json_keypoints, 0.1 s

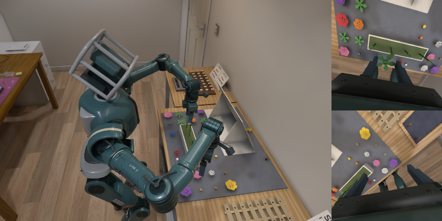R 432 -278 246, 0 0 -100, -50 -87 0, 110. L 444 63 201, -1 0 -100, 0 -100 0, 48. Base. Camera 174 -807 1000, 12 76 -64, 99 -14 2
{"right": {"points": [432.2, -278.5, 366.0, 464.3, -222.0, 246.0, 399.1, -334.5, 246.1]}, "left": {"points": [444.8, 62.6, 320.6, 443.9, 29.0, 200.4, 443.9, 97.3, 200.7]}, "base": [0.0, 0.0, 0.000]}

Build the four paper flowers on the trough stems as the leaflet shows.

{"right": {"points": [432.1, -278.6, 365.8, 464.1, -222.1, 245.8, 398.9, -334.6, 245.8]}, "left": {"points": [454.4, 44.4, 315.6, 454.5, 11.8, 195.6, 454.5, 77.0, 195.6]}, "base": [-0.2, 0.0, 0.000]}
